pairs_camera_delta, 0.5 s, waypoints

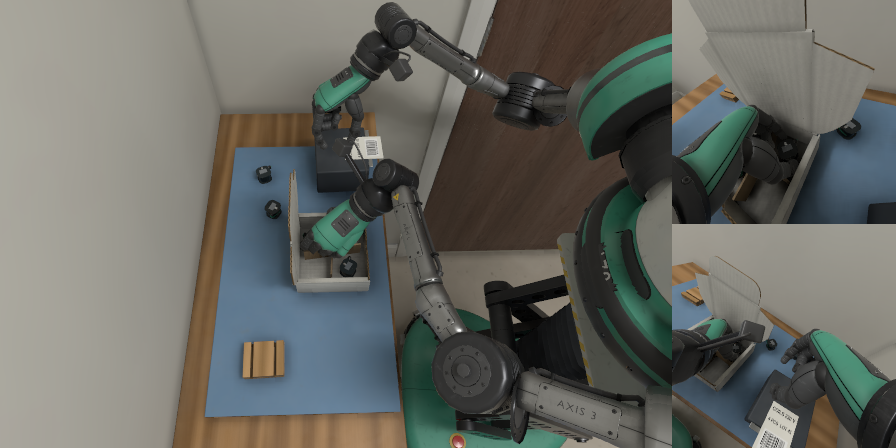R 2 -156 814, 3 70 71, -98 16 -12, 21, tips 15 22 124, 16 72 125, 7 43 74, -10 40 66, -21 39 59. L -42 24 863, -34 22 92, 64 -66 39, 22, tips 15 -21 124, 15 -72 126, 6 -45 70, -10 -40 62, -22 -39 56. Base. Camera 799, 1 -50 -87

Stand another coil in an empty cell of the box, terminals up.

R: position x=-31 y=+1 z=+16 rotation rx=-1.1 ry=+9.4 rz=+12.6 grip=+2 thumb thumb_x=+0 thumb_y=-2 thumb_z=+0 index index_x=+0 index_y=+0 index_z=+0 middle middle_x=+0 middle_y=+0 middle_z=+0 ring ring_x=+0 ring_y=+0 ring_z=+0 little little_x=+1 little_y=+0 little_z=-1 | L: position x=+11 y=-16 z=-58 rotation rx=-1.1 ry=+3.3 rz=+4.5 grip=-1 thumb thumb_x=+0 thumb_y=-1 thumb_z=+0 index index_x=+0 index_y=+1 index_z=+0 middle middle_x=+0 middle_y=+0 middle_z=+3 ring ring_x=+0 ring_y=+0 ring_z=+4 little little_x=+1 little_y=+0 little_z=+3 | base forward=+0 left=+0 turn_left=+0.0
